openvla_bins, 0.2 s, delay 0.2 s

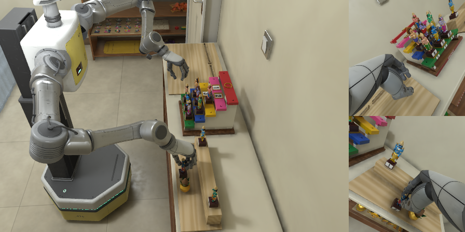R 37 187 1203, -1 73 69, 100 -4 5, 9, tips 16 35 134, 25 60 136, 6 62 135, -11 62 131. L 23 -208 1603, 19 76 62, -92 -9 39, 27, tips 15 -29 134, 25 -72 135, 6 -73 135, -11 -73 131. Base. Camera 1045, 1 -73 -68

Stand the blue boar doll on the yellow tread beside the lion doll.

128 128 128 128 128 128 0 129 137 126 127 124 127 128 128 128 128 127 128 128 128 128 128 128 128 67 128 128 128 128 128 128 128 128 128 128 128 128 128 128 128
